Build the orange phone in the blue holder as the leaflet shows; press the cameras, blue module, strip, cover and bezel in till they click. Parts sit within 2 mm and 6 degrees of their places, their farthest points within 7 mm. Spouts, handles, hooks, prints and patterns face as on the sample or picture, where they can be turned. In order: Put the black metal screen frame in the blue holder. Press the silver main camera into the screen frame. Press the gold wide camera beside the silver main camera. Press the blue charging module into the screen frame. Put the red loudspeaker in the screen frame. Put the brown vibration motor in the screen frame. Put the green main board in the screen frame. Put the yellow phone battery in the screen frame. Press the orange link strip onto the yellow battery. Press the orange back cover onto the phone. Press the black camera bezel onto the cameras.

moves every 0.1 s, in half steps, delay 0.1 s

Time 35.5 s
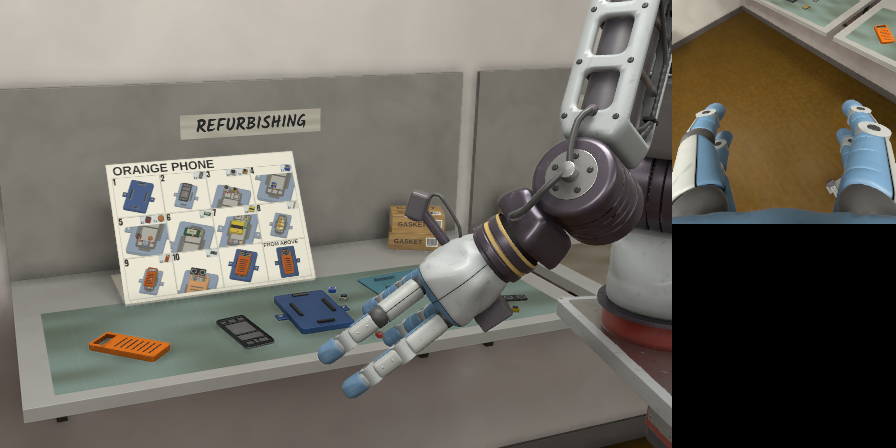C517 R508586437425564515528511595126t518426647i518574647m482574647r482426647e587473480

hold
B503500495
B509500481
B518500462
B526501446
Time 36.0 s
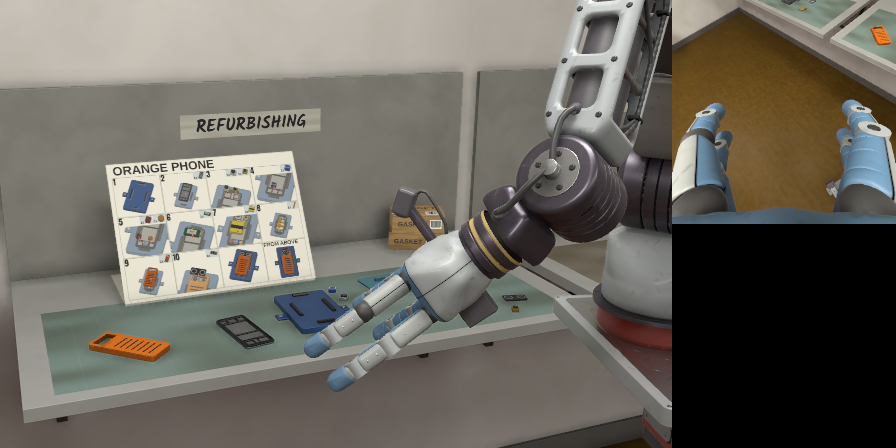C517 R503586442426564518532510594126t518426647i518574647m482574647r482426647e585473481

B531502436
B531503434
B528505438
B523505450
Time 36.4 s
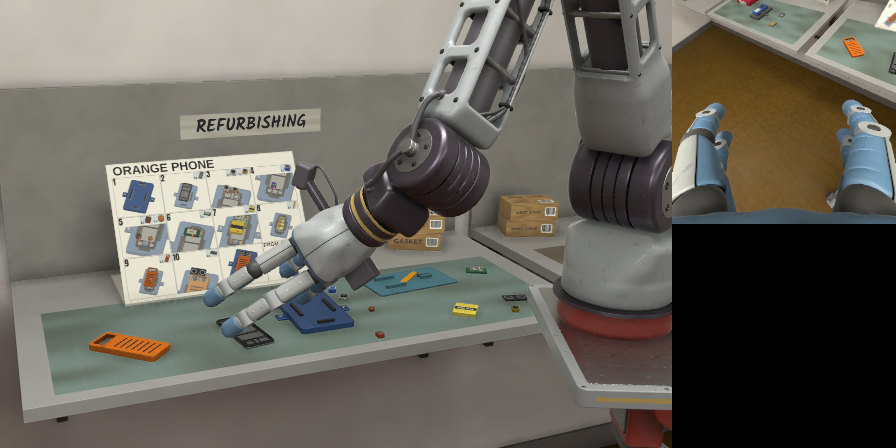C517 R477586471430564531548511587126t518426647i518574647m482574647r482426647e566473494

B515503467
hold
hold
hold
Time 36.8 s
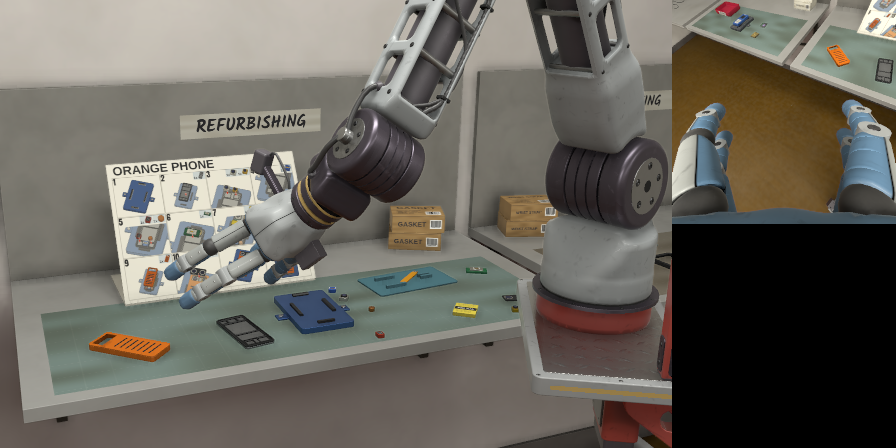C517 R468586485433565536555511583126t518426647i518574647m482574647r482426647e556473502

hold
hold
hold
R498506500
R496516500e494514501
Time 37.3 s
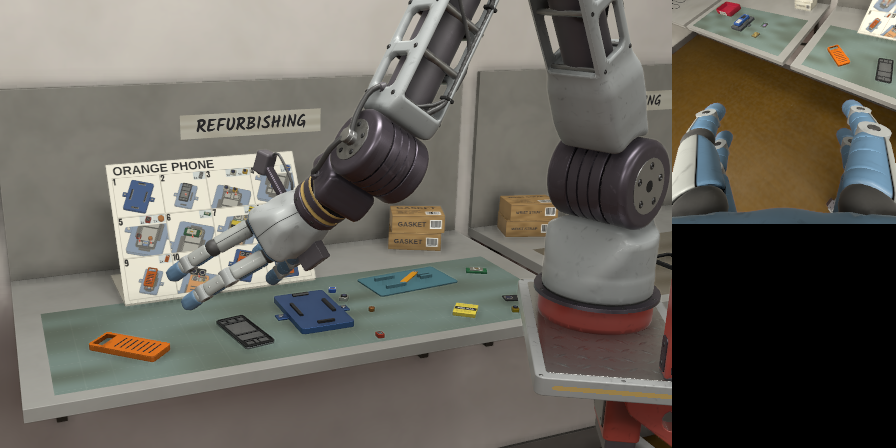C517 R469586484433564536555511583126t518426647i518574647m482574647r482426647e557473502

R496528502e489526505
R496538502e487536507
R500544500e485538505
R498554500e482544500
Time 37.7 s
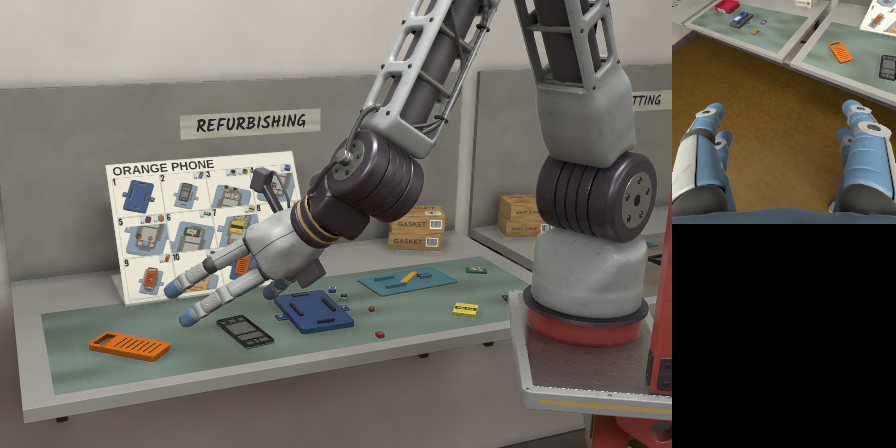C517 R468593484432564536555511583126t518426647i518574647m482574647r482426647e554478502

R500556500e482544498
R500550500e486542501
R502544500e490540503
R500544500e489540505
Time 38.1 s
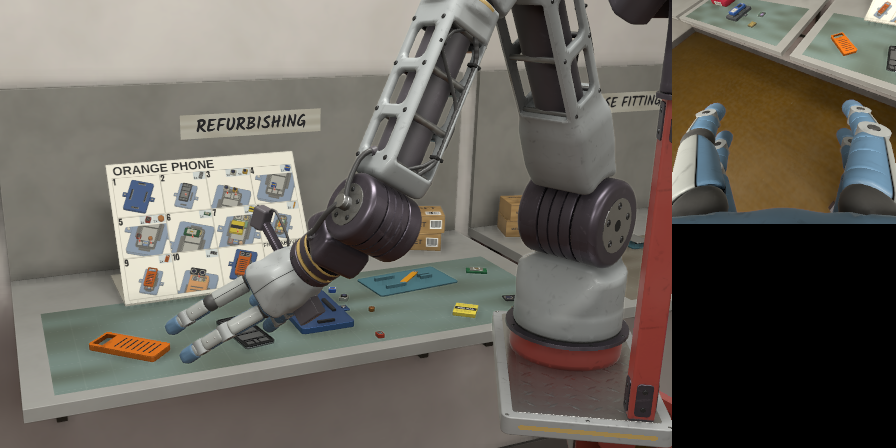C517 R467603484432564536554511583126t518426647i518574647m482574647r482426647e551487502

R500546500e490540503
R502542500e492540503
R502538500e493538505
R500542500e494540503
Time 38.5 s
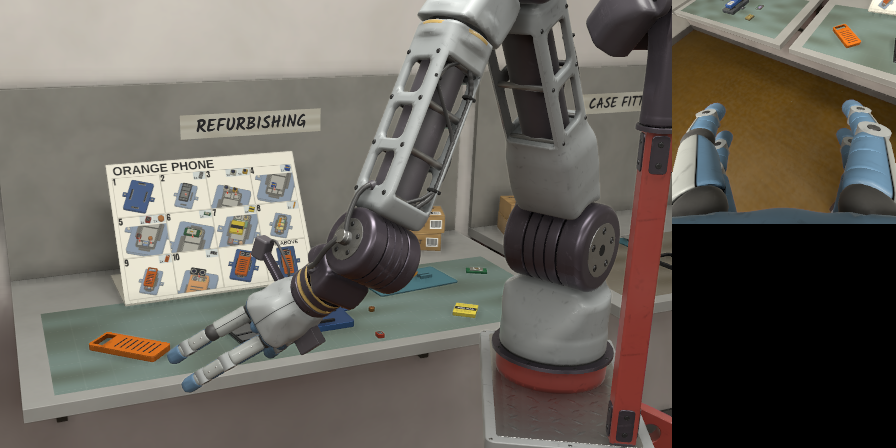C517 R468612484432564536554511583126t518426647i518574647m482574647r482426647e549495503

R500546500e492542503
R502546500e492542501
R502542500e496540504
R502544500e494542501
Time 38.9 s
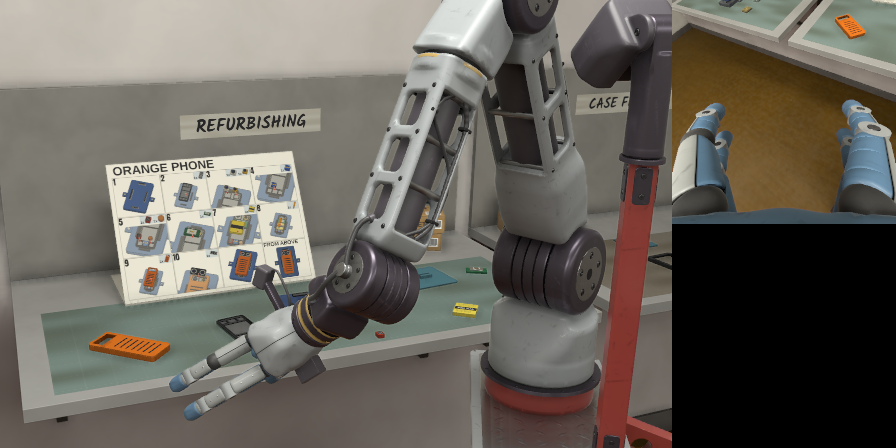C517 R468622484432564536554511583126t518426647i518574647m482574647r482426647e547504503

R502544500e494542501
R502544498e494542501
R500542498e496542504
R500544500e496544502
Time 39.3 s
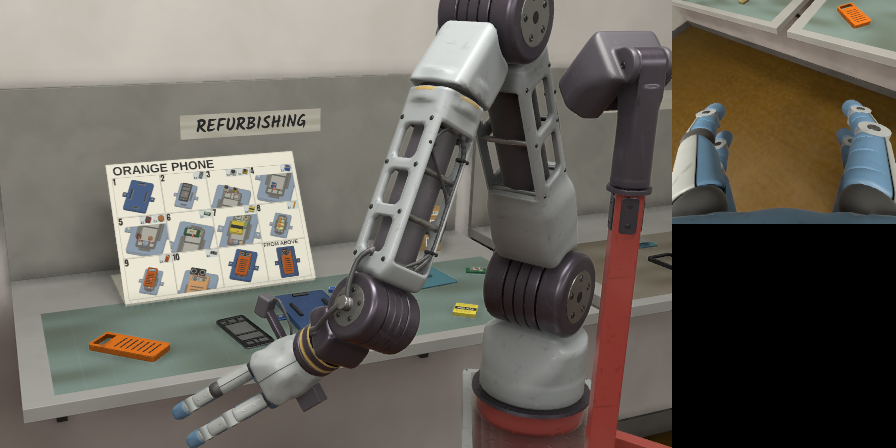C517 R468631484432564536555511583126t518426647i518574647m482574647r482426647e546512504

R502544502e496542502
R502542500e498540504
R502532500e503538508
R502520498e503526508
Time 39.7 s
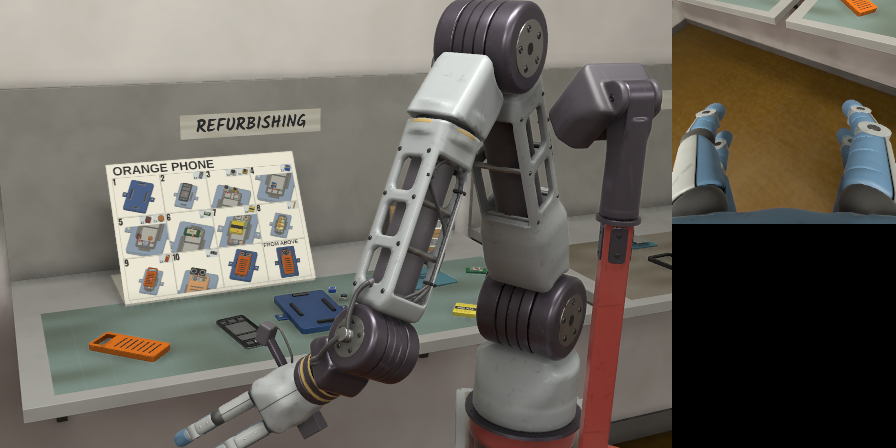C517 R468639484432564536555511583126t518426647i518574647m482574647r482426647e545521504

R502508498e502512504
hold
hold
R494498518492512499500t500501500i500499500m500499500r500501500
R490494537484524496500t500505500i500495500m500495500r500505500
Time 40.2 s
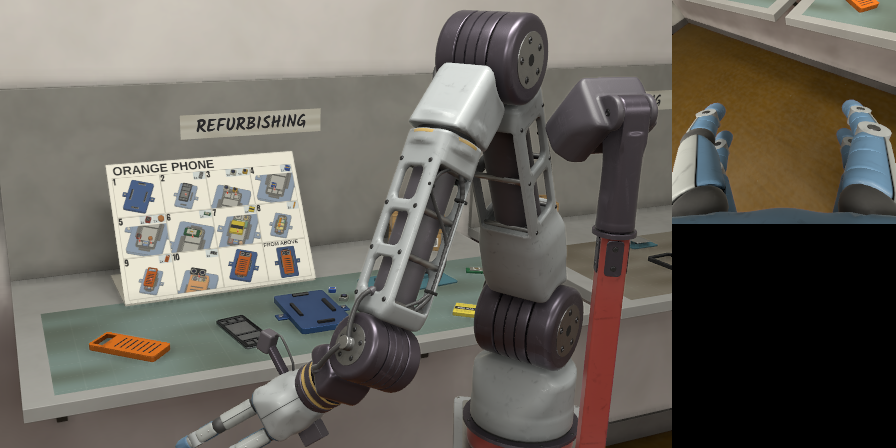C517 R469641484432564536555511583126t518426647i518574647m482574647r482426647e546524505

R488492557476536498500t500508500i500492500m500492500r500508500
R487492567472546499500t500510500i500490500m500490500r500510500
R484494579470554501500t500510500i500490500m500490500r500510500
R481496585468558503500t500508500i500490500m500490500r500510500
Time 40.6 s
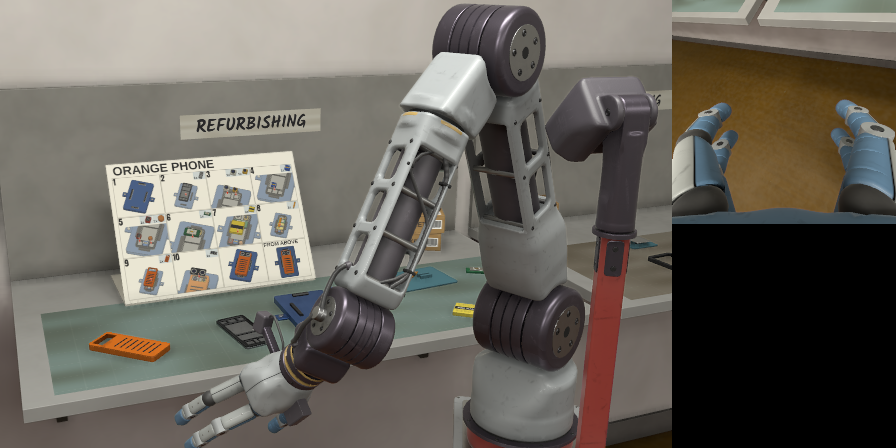C517 R467640494442571541572521566114t518435647i518565647m482565647r482435647e546522512

R483496587467560505500t500506500i500490500m500490500r500510500
R485498587467560507500t500505500i500489500m500489500r500511500
R485498587469560511500t500506500i500489500m500489500r500511500
R485500589471560513500t500507500i500489500m500489500r500511500
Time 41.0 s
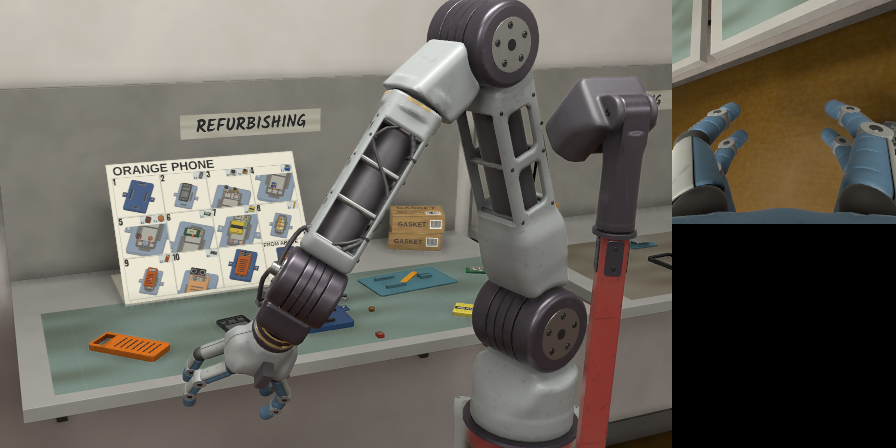C517 R464639512458580544591535524092t518444647i518552647m482552647r482448647e545521520

R487500587470560515500t500508500i500489500m500489500r500511500
R489500587472562515500t500508500i500489500m500489500r500511500
R489500587472562517500t500508500i500495500m500495500r500505500
R489502587474560518500t500508500i500495500m500495500r500505500
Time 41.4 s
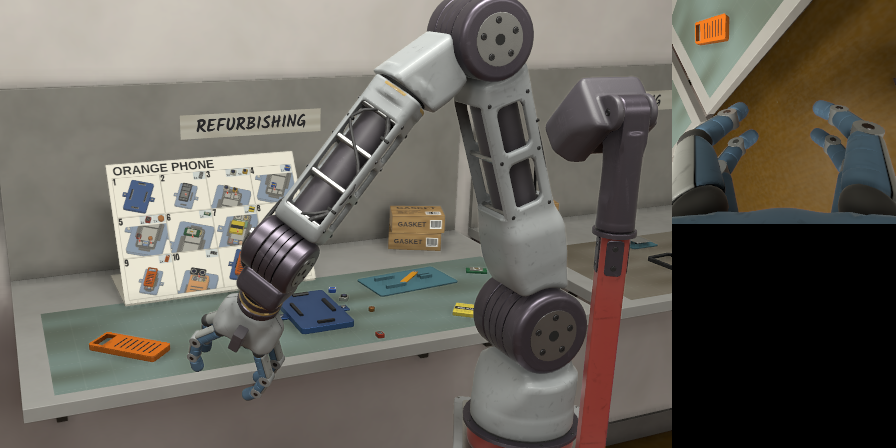C517 R462639530469585542587544476069t518454647i518539647m482539647r482461647e545520528

R491502590474560519500t500508500
R491502588476562520500t500505500
R493502590476562520500t500501499
R493502590476562520500t500505499i500492498m500492498r500508498
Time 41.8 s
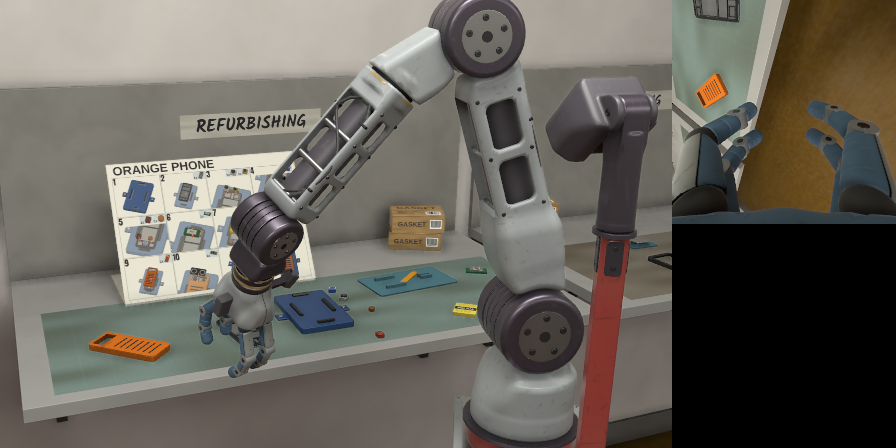C517 R460640548474589537560545434055t518463647i518535647m482535647r482465647e544519534

R493504590476562520500t500503500i500500499m500500499r500500499
R493504590478562520500i500501500m500501500r500499500
R495506590478560520500
R497506590478560520500
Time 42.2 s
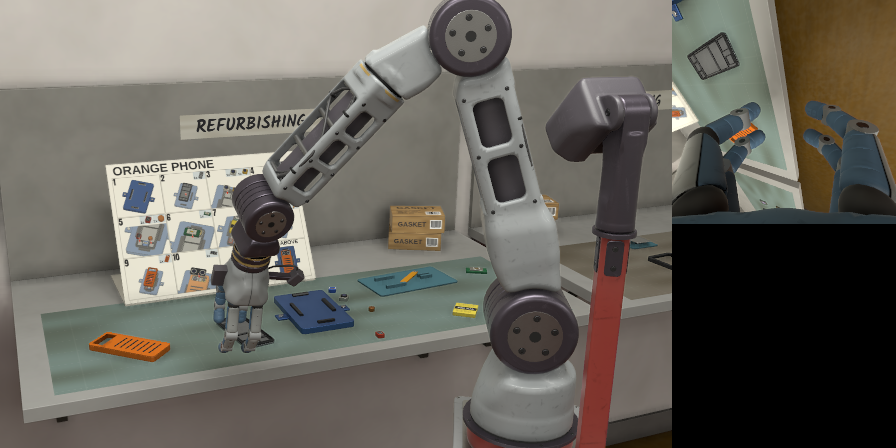C517 R458641567477592532518536409050t518466647i518532646m482532646r482468646e543520540

R499506592478562522500i500501500m500501500
R499508592478562522500
R499510592478562522500
R499512592478562520500
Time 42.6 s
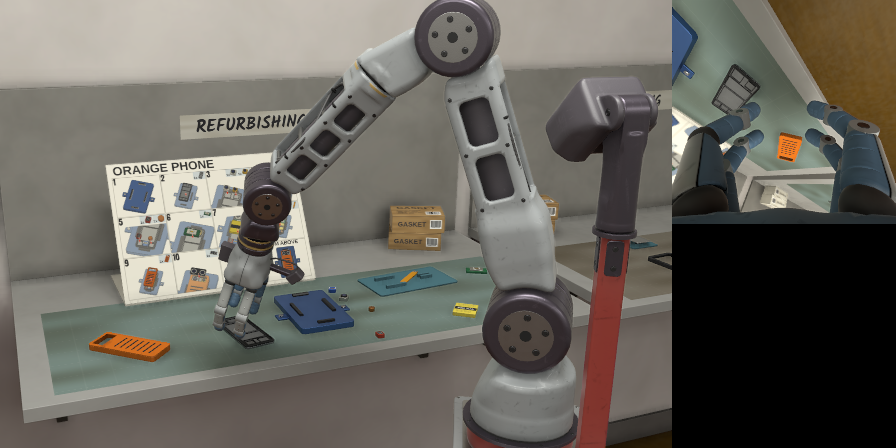C517 R458642583476593527478522405051t518466647i518534647m482534647r482467647e540521547

R501512593478560520500
R501516589478558518500
R504518579480552516500
R501520566483542512500
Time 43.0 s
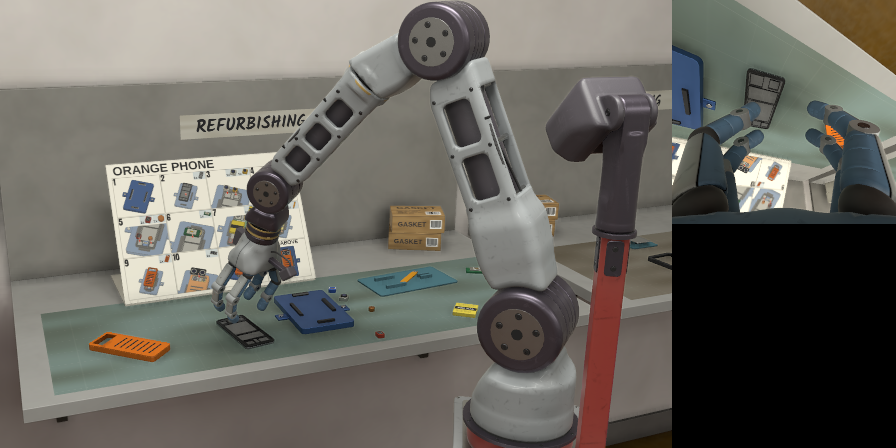C517 R458645604474594522434499425052t518466647i518534647m482534647r482467647e537524556

R501522546487530509500
R501522530491520505500
R501516514
hold
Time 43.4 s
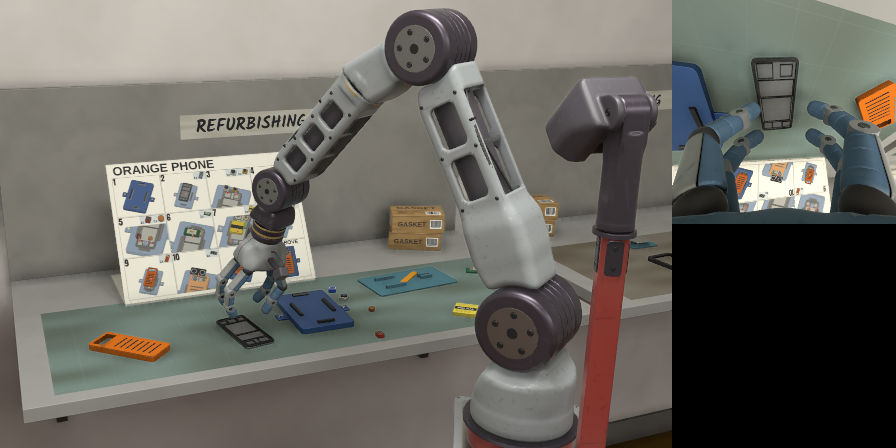C517 R458650614472594519418487444052t518466647i518534647m482534647r482467647e533526563

hold
hold
R498508504493500489500
R493516509486500479500
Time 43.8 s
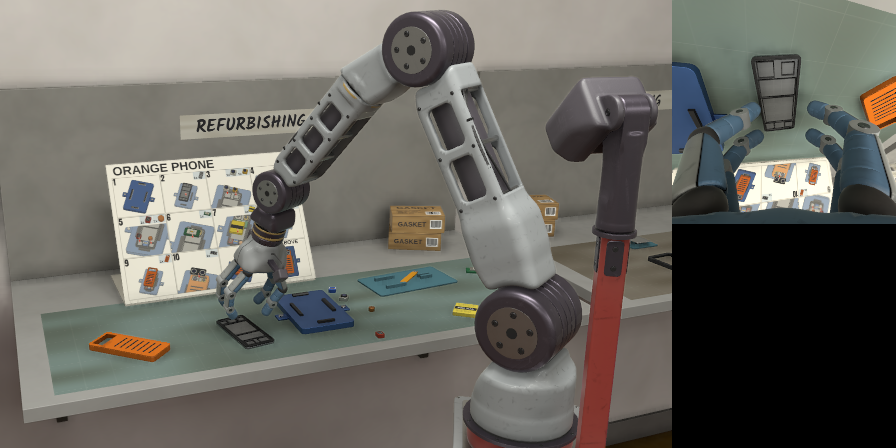C517 R458650615473594519418487445052t518466647i518534647m482534647r482467647e533527564

R491520513481500472500
R493520511479500470500
R493526507481500472500
R493530505484500478500
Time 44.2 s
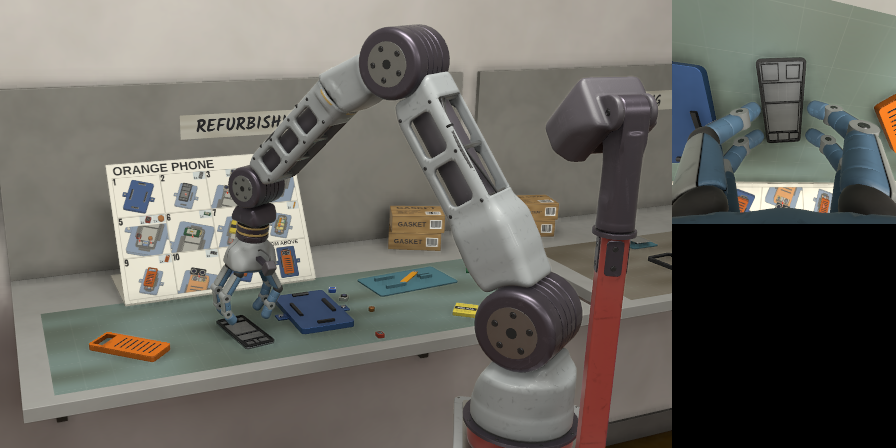C517 R457655617492600505416496446052t518466647i518534647m482534647r482467647e524532570

R496532504491500487500
R498532504
R500524502
R500514500
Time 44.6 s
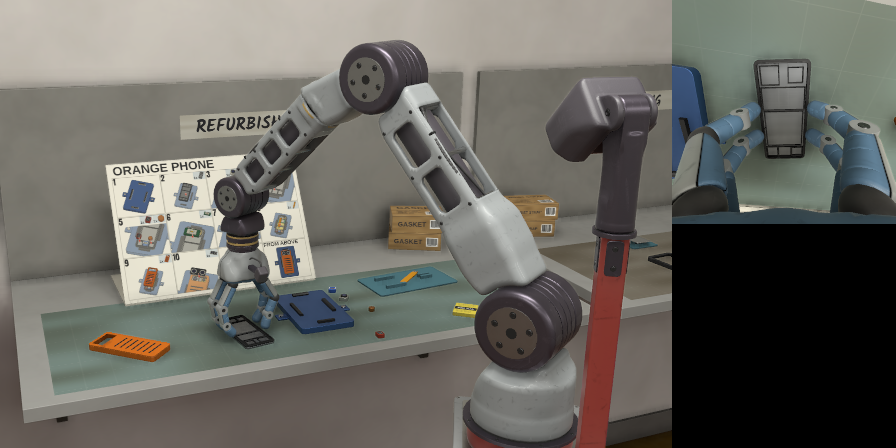C517 R457661617500600500416500446052t518466647i518534647m482534647r482467647e517539575

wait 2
Rt500502500i500497500m500497500r500503500
Rt500507499i500491499m500491499r500509499
hold
Rt500507498i500490498m500491498r500510498
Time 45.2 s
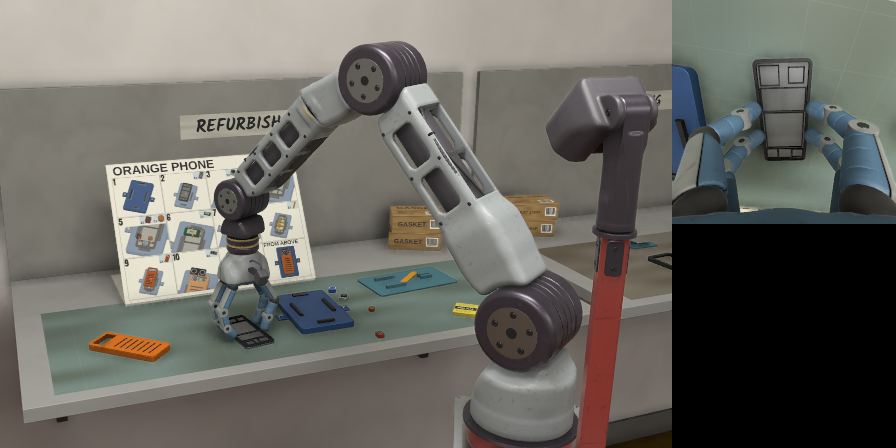C517 R457661618500600500416500446048t518468647i518532646m482532646r482468646e517539575

Rt500507499i500492499m500492499r500509499
Rt500507499i500490498m500490498r500510498
Rt500507499i500489498m500489498r500512498
Rt500508498i500487497m500487497r500513497
R500498500t500508498i500486497m500486497r500514497
R502490500500502500500t500508498i500485496m500485496r500516496
R504474502502510504500t500509498i500484496m500483496r500517496
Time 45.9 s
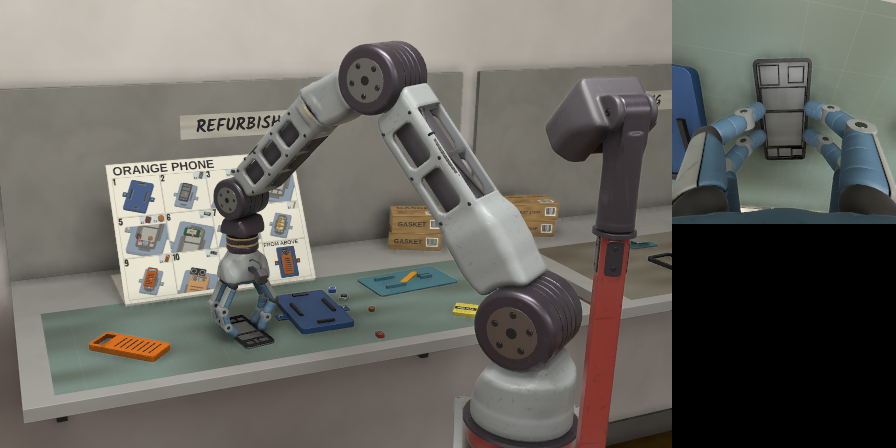C517 R457661618501600500416500446040t518474645i518530646m482530646r482469647e517539575

R508462505505520509500
R513460507507534513500
R517468510507546515500
R520472516506558517500
